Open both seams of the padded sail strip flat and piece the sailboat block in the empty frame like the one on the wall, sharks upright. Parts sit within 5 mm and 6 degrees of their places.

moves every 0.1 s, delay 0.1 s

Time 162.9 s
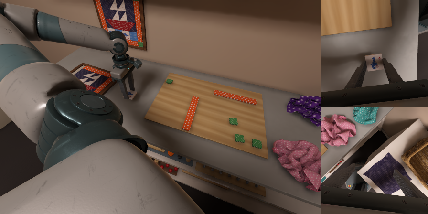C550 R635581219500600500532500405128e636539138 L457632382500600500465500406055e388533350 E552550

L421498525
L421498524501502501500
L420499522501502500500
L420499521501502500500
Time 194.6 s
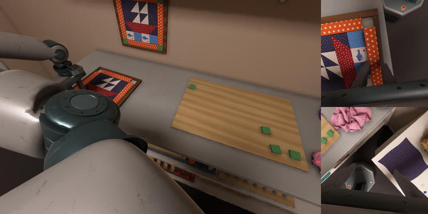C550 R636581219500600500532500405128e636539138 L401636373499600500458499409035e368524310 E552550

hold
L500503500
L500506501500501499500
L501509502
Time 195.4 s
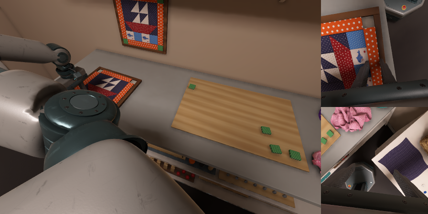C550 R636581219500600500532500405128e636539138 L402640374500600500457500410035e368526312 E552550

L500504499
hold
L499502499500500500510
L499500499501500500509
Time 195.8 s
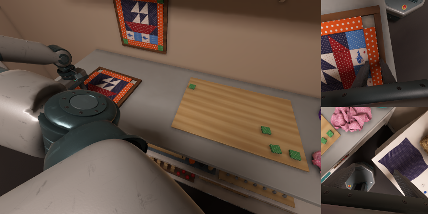C550 R636581219500600500532500405128e636539138 L402642374500600500457499410035e368527313 E552550

hold
hold
L500499499500500500500
hold
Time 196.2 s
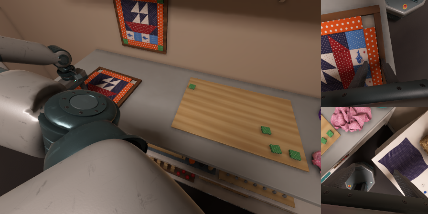C550 R635581219500600500532500405128e636539138 L402642374500600500457500410044e368527312 E552550

hold
L501490499
L505481500e500495495
L520475500e502493500
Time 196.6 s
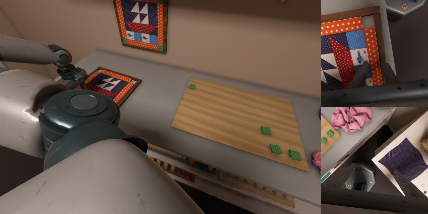C550 R636581219500600500532500405128e636539138 L402640374500600500457500410044e368526312 E552550

L539475501500499500500e505495511
L559480501e509498525
L572486500500498500506e513503537
L579492498500497500500e517510547
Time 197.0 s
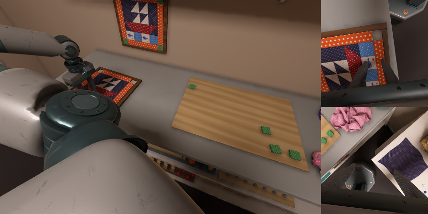C550 R636581219500600500532500405128e636539138 L420632375499600500458500409049e371525318 E552550

L581496497500497500500e521517554
L581499496500497499500e526524558
L581500494
L581500492500497499500
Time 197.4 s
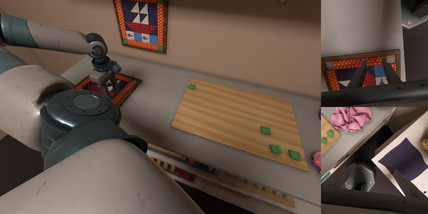C550 R635581219500600500532500405128e636539138 L445631374499600500461500408050e376529332 E552550

L581500491
L580500489500497500500
L579500488500497499500
L577499486500497499500
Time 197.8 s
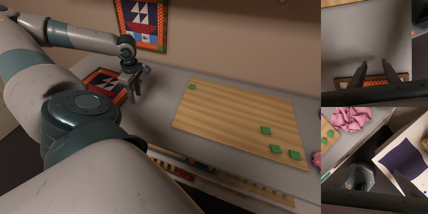C550 R635581219500600500532500405128e636539138 L473631371499600500464500407050e390541354 E552550

L576499485500497499500
L575499483
L575500482500498500500e578540542
L574500480500497500500
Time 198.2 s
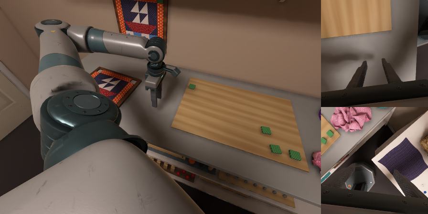C550 R635581219500600500532500405128e635539138 L503632365499600500467500406050e419560376 E552550

L574499479
L575499477500497499500
L575499475
L576500473500497499500
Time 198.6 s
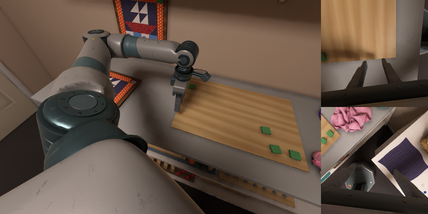C550 R635581219500600500532500405128e635539137 L525632359499600500470499405050e441568383 E552550

L576500471
L575500469500497500500e590514497
L574499468
L574499466501497499500
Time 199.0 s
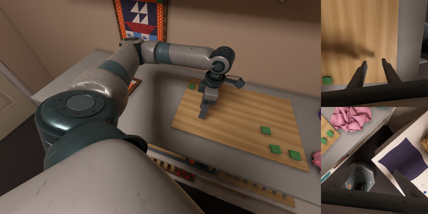C550 R635581219500600500532500405128e635539137 L552632349499600499473499404050e472575385 E552550

L573499465501497499500
L572500463
L572499462500497499500
L571500460
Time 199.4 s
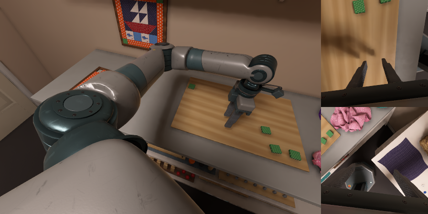C550 R635580218500600500532500405128e635539137 L580632335498600500476500403050e508578376 E552550

L570499459500497499500
L568500459
L565500459500497499500
L557501463500497498500e552495458
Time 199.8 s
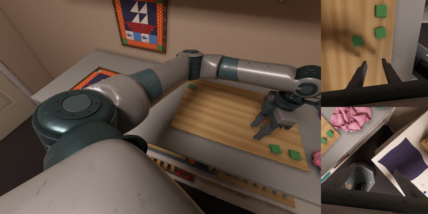C550 R635581218500600500532500405128e635539138 L604632320498600500479499402050e532578361 E552550

L548502468500497498500e543494462
L534504477
L522507485500499499500
L511507493
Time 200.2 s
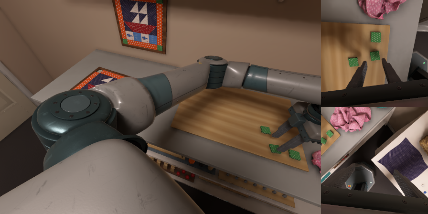C550 R634581219500600500532500405128e634539138 L618634311498600500482500402050e544576350 E552550

L504506497
hold
L498502500
hold
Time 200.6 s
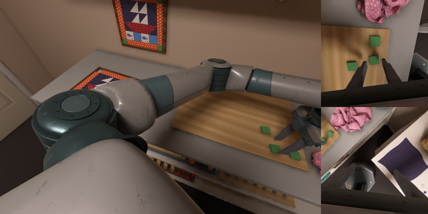C550 R634581219500600500532500405128e635539138 L620635310499600500482500402050e545577349 E552550

hold
L499499500
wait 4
L498499501
hold
hold
hold
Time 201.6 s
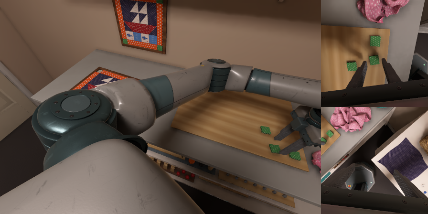C550 R635581219500600500532500405128e635539138 L620636310499600500482500402050e545577349 E552550

L498505500500499499500
L499511500
L499515500500499500500
L499514501
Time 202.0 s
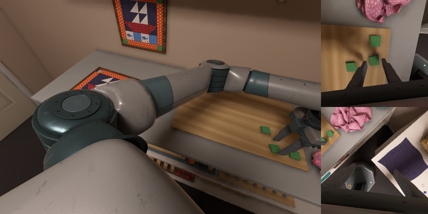C550 R635581219500600500532500405128e635539138 L620638310500600500483500401050e544579349 E552550

L499511500
L498507500
L499503500
L499501500
